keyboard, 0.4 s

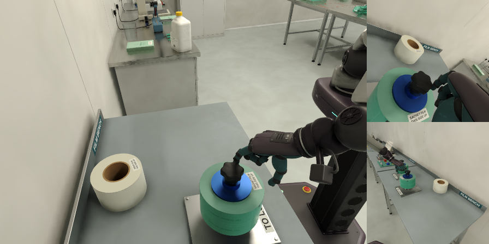R 144 428 365, -14 98 11, -81 -18 56, 49, tips 15 6 124, 11 97 123, 6 43 74, -10 40 66, -21 39 59. Base. Camera 637, -4 59 80, 100 6 0

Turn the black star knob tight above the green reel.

> a20 f2 s21 q3 x11 index 2 -6 0 B 0 1 0.2
